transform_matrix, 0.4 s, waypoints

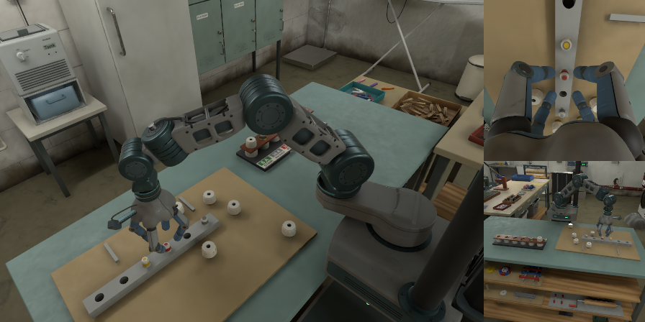R 493 426 97, 0 0 -100, 71 -71 0, 51, tips 0 -35 157, 35 0 158, 0 35 157, -35 0 158. Base. Camera -38 634 771, 56 -53 -64, -72 -69 -4
matrix: 0.705 0.709 -0.005 0.493 0.709 -0.705 -0.005 0.426 -0.007 0.000 -1.000 0.097; gripper: 0.051; thumb: 0.000 -0.035 0.157; index: 0.035 0.000 0.158; middle: 0.000 0.035 0.157; ring: -0.035 0.000 0.158
base: 0.000 0.000 0.000

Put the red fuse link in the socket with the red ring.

matrix: 0.711 0.704 -0.002 0.492 0.704 -0.711 0.003 0.425 0.001 -0.003 -1.000 0.087; gripper: 0.044; thumb: 0.000 -0.030 0.157; index: 0.028 0.000 0.157; middle: 0.000 0.029 0.157; ring: -0.028 0.000 0.157
